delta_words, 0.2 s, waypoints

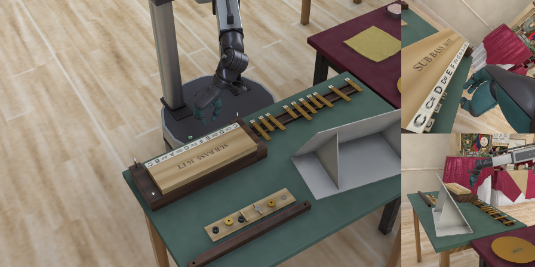R -55 1231 1284, 0 100 0, -92 0 -38, 18, tips 15 32 121, 24 66 123, 6 65 122, -8 31 77, -18 32 70. Base. Camera 1334, -5 71 70, 100 7 0

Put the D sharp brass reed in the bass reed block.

R right 14 up 11 away 19 ccw 1 close 1t500501500i499500500m500499500r499500500l500500501 B500500500
